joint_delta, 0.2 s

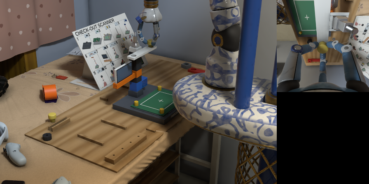R joints 18 15 1 114 -2 50 16, 442 -126 271, 2 -3 -100, 84 -54 3, 26, tips 0 -21 146, 18 10 146, -18 10 146. Torso joints 571. Base. Camera -429 1369 829, 48 -77 -42, -85 -53 -1

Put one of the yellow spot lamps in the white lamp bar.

R500505500505500490500485t500508497i490493496m509494495 B500500500
